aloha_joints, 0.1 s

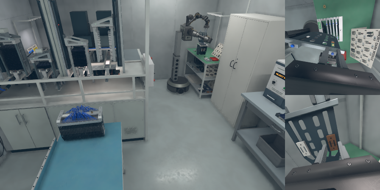R joints 70 39 -101 118 16 -6 -115, 498 20 397, 31 95 0, 95 -31 0, 36. L joints 134 3 -114 88 -71 44 65, 507 50 525, 0 0 -100, 95 -31 0, 23. Torso joints 943. Base. Camera -1268 -3736 1252, 8 86 -51, 99 -10 -1
[2.335, 0.056, -1.986, 1.540, -1.236, 0.772, 1.134, 0.21, 1.224, 0.674, -1.761, 2.065, 0.285, -0.103, -2.002, 0.32, 0.943, 0.000, 0.000, 0.000]

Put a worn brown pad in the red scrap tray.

[2.339, 0.052, -1.987, 1.535, -1.240, 0.781, 1.130, 0.00, 1.238, 0.626, -1.772, 2.039, 0.297, -0.127, -1.992, 0.32, 0.942, 0.000, 0.000, 0.000]
